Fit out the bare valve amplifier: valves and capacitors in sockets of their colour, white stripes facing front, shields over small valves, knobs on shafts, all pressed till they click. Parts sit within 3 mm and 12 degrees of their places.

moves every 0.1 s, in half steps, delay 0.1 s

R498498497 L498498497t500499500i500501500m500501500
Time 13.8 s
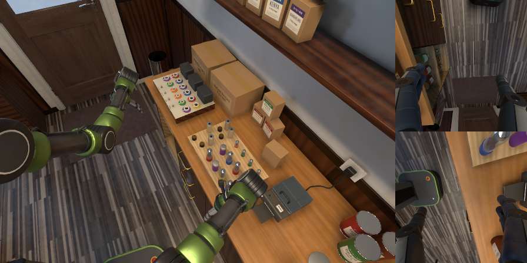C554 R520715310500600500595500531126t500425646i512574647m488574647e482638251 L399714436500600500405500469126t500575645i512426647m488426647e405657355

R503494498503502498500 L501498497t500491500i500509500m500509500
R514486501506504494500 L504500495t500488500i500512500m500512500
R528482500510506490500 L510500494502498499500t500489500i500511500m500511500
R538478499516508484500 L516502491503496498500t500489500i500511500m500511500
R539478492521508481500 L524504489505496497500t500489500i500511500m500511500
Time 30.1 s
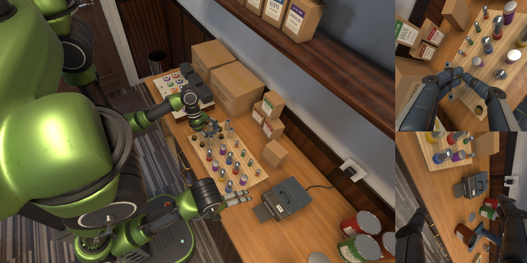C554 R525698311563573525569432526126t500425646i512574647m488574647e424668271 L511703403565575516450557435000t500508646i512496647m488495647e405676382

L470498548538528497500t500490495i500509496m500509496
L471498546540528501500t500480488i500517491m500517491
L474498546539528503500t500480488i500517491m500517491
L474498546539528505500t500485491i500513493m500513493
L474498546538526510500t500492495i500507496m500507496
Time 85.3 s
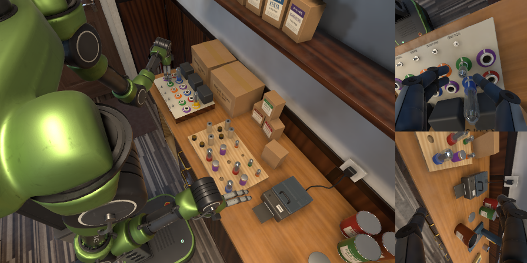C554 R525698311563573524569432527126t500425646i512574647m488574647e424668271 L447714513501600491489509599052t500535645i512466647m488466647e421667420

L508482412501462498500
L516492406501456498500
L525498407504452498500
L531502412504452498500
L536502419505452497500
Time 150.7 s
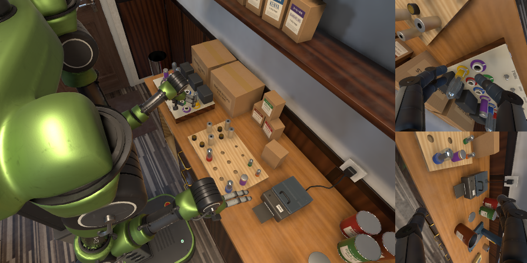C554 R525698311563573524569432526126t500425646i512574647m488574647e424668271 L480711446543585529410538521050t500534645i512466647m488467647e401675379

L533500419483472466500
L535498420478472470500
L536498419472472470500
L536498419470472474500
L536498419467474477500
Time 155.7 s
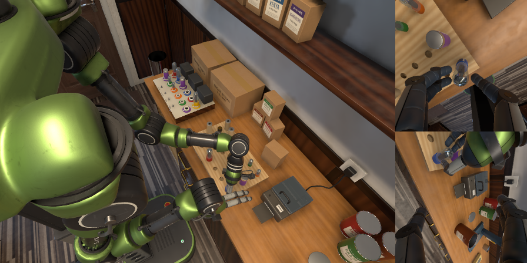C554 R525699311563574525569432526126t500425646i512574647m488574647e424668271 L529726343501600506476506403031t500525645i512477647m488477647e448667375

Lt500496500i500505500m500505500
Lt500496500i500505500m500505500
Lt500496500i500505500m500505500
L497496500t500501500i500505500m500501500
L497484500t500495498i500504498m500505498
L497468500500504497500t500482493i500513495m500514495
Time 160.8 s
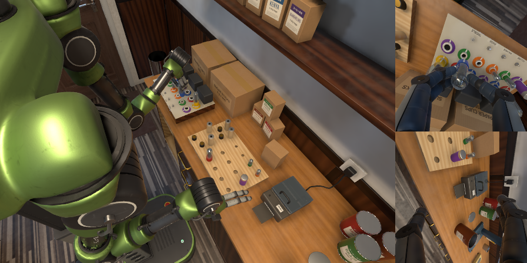C554 R525698311563573525569432526126t500425646i512574647m488574647e424668271 L469701479511599505427504568019t500519644i512483646m488482646e425672404

L534504596487524510500
L527514570491516505500
L518522545495510503500
L509528520
L504528508
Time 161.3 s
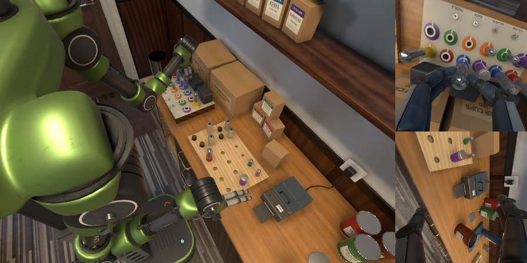C554 R525698311563574524569432527126t500425646i512574647m488574647e424668271 L475705497504600495437506578019t500519644i512483646m488483646e434666417

L500520500
hold
L500502497
hold
hold
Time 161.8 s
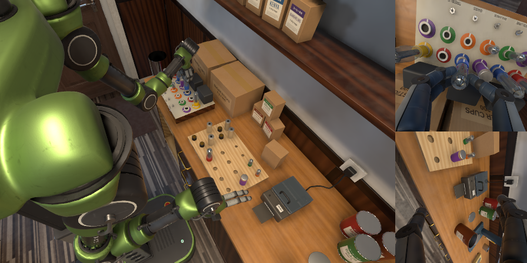C554 R525698311563574524569432526126t500425646i512574647m488574647e424668271 L475708497504600496438506578019t500519644i512483646m488483646e433666417

hold
hold
hold
L499496494
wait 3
L501508496500504500500
L502518494500506500500
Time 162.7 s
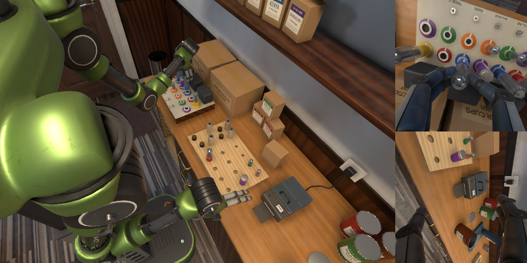C554 R525698311563573524569432526126t500425646i512574647m488574647e424668271 L475708497504600496438506578019t500519644i512483646m488483646e433666417

L502524494500506500500
L500522497
L498518499
L497516498
L497518498
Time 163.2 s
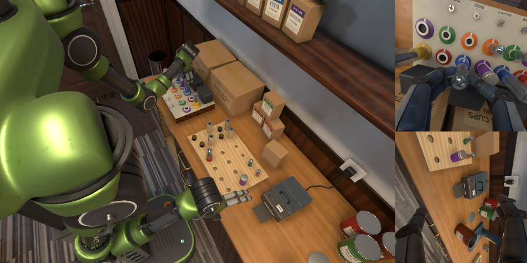C554 R525698311563573524569432526126t500425646i512574647m488574647e424668271 L476712496504600496440506580019t500519644i512483646m488483646e433667416

L497524498
L497528498
L497530498
Lt500472486i500523490m500524490
L497522498
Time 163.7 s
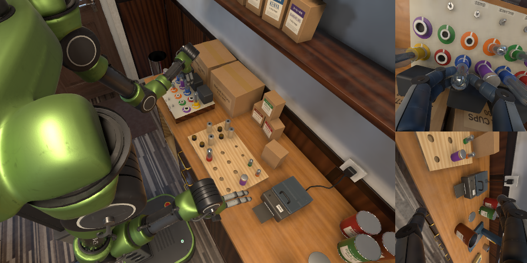C554 R525699311563573525569432526126t500425646i512574647m488574647e424668271 L475714496504600496440505580019t500519644i512484645m488483646e433667416

hold
hold
L498508496
L498496496
L498492499
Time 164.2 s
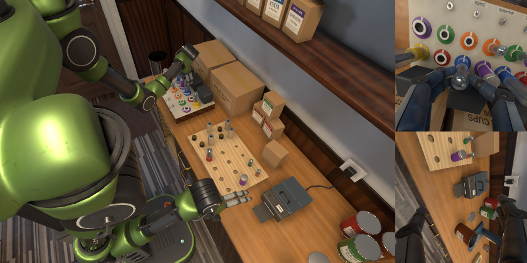C554 R525699311563573525569432526126t500425646i512574647m488574647e424668271 L475714496504600496440506580019t500519644i512484646m488483646e433667416

hold
hold
L498494496
hold
hold
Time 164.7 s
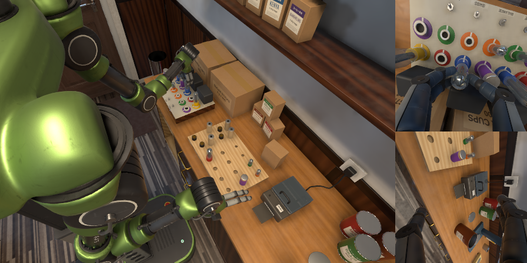C554 R525698311563573524569432526126t500425646i512574647m488574647e424668271 L475714496504600495440506580019t500519643i512483646m488482646e433667416

L498498499t500485494i500512495m500513495
L498500499t500501500i500501500m500501500
Lt500501500i500499500m500499500
L498496499t500502500i500498500m500498500
L498482499t500503500i500497500m500496500
L498464496501498498500t500508501i500490500m500490500
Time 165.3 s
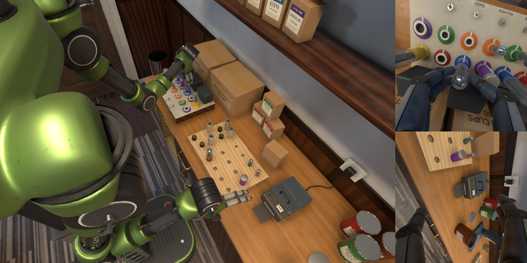C554 R525698311563573524569432526126t500425646i512574647m488574647e424668271 L475713496504600495440506580026t500522644i512480646m488479647e433667416

L503444487505494497500t500515501i500482500m500484500
L507432475508488493500t500511501i500486500m500488500
L518436455511484493500i500492500
L528448436511480489500i500498500
L538468413514474486500t500501500
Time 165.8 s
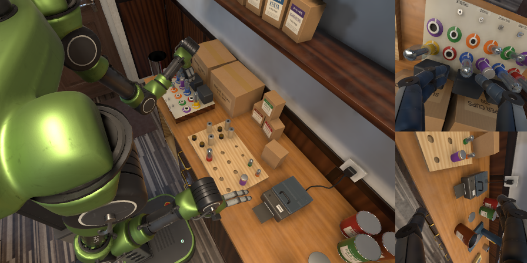C554 R525698311563573524569432526126t500425646i512574647m488574647e424668271 L478701490509600502433504574053t500535645i512465646m488465647e432668412

L545484398516470480500
L546498394515468474500
L543508397514468470500
L540512404510468467500
L539512409509470466500
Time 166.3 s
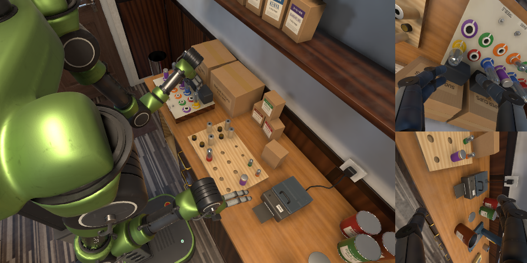C554 R525698311563573524569432526126t500425646i512574647m488574647e424668271 L488700469525595518419510558054t500536645i512465646m488465647e426673397

L537512415506470464500
L536512416501470463500
L535512418500472462500
L535510418495472461500
L533512419490474461500
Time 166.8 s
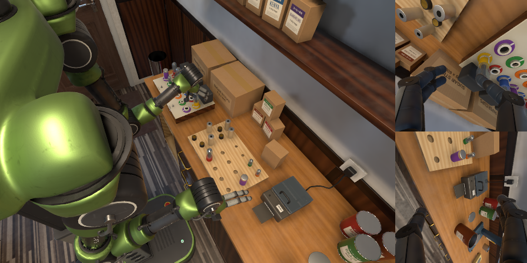C554 R525698311563574524569432526126t500425646i512574647m488574647e424668271 L497703451545585528414532539054t500536645i512465646m488465647e416675388

L533512419486474463500
L535512418480474467500
L537510417476474469500
L537512417472474470500
L537512417468476472500
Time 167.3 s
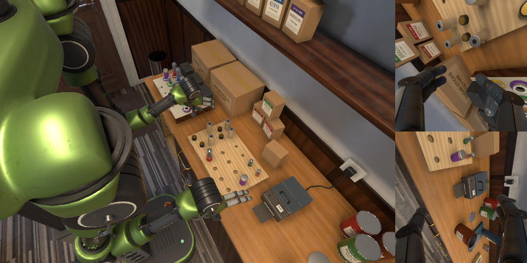C554 R525698311563573524569432526126t500425646i512574647m488574647e424668271 L506705433559576528420557515054t500536645i512465646m488465647e410676384

L537512417465476477500
L537512417462476480500
L539510419461476485500
L540510417462476487500
L540510417461476492500
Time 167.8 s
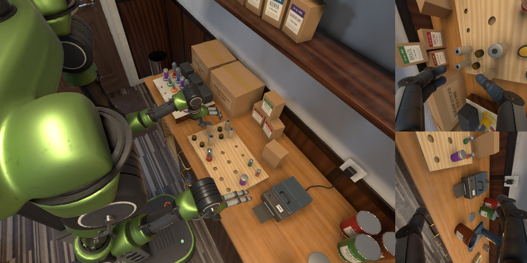C554 R525698311563573524569432526126t500425646i512574647m488574647e424668271 L515708415565573520429568484054t500536645i512465646m488465647e410676384

L540510414460476496500
L541510413459476501500
L544510412459476503500
L544510412460476509500
L544510412462474513500
